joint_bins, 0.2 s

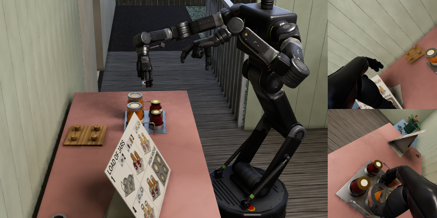R joints 70 22 -62 54 93 -72 -55, 595 -103 177, 0 0 -100, 22 98 0, 49, tips 15 12 124, 24 76 125, 7 77 125, -10 43 56, -22 42 51. L joints 66 59 -38 113 59 -75 21, 523 282 403, 34 3 -94, -89 33 -31, 95, tips 15 8 124, 24 -101 125, 6 -102 125, -10 -40 66, -21 -39 60. Torso joints 392. Base. Camera 1291 1799 1026, -34 -83 -44, -93 38 1

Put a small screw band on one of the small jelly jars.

128 122 129 120 131 121 112 90 128 128 128 128 128 128 128 128 128 128 128 128 128 128 128 124 124 126 139 115 122 153 223 128 124 128 128 133 128 128 133 128 128 128 128 128 128 128 128 128 128 128
